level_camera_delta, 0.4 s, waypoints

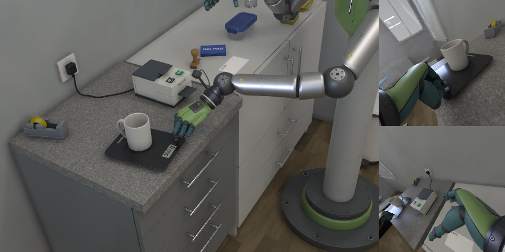R 75 679 1607, -22 59 -78, -94 9 33, 96, tips 15 -12 123, 21 106 124, 4 106 125, -13 107 122, -28 104 102. L -97 892 1101, -41 91 -9, 65 36 67, 0, tips 21 -44 81, 18 -46 124, 6 -44 74, -10 -40 66, -22 -38 60. Camera 1802, -4 61 79, 100 7 0

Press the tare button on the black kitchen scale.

R500500500 L500517499t500499500i500497501m500500500r500500500l500500500
